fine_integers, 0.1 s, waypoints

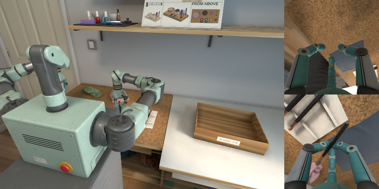R 505 -8 69, 0 -1 -100, -44 90 0, 6, tips 0 -15 147, 6 6 144, -7 6 144. L 429 370 171, 1 0 -100, 100 0 1, 40, tips 0 28 147, 24 -14 146, -24 -14 146. Base. Camera -337 -390 666, 85 22 -47, 26 -97 1
50546,-837,6897,7051,-30594,85,589,0,-1482,14651,584,631,14400,-699,631,14386,42895,36964,17098,22231,22122,30,3952,0,2824,14660,2423,-1369,14640,-2358,-1358,14640,0,0,0

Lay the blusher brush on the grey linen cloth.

50257,1394,7154,9626,-29874,28,0,0,-382,14109,-153,-61,13909,-71,19,13964,42899,36956,17101,22230,22119,28,3952,0,2826,14714,2457,-1383,14651,-2384,-1385,14650,0,-1,0
